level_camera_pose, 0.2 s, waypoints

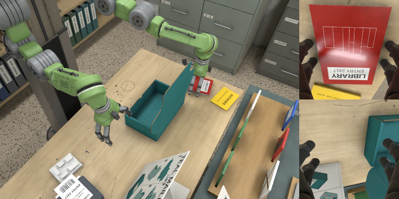R -116 790 520, 20 97 12, 51 -21 84, 114, tips 18 -65 147, 18 65 147, -18 65 147, -18 -65 147. L 249 921 862, 0 100 0, 34 0 94, 121, tips 19 68 147, 18 -68 147, -18 -68 146, -18 68 146. Base. Camera 934, 1 77 64, 100 -1 0
R471698380520597512551479584114t500500500i500500500m500500500r500500500 L562730466500600500534500594121t500500500i500500500m500500500r500500500 B500500500

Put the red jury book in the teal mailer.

L562731466500600500534500594113t500494500i500506500m500506500r500494500
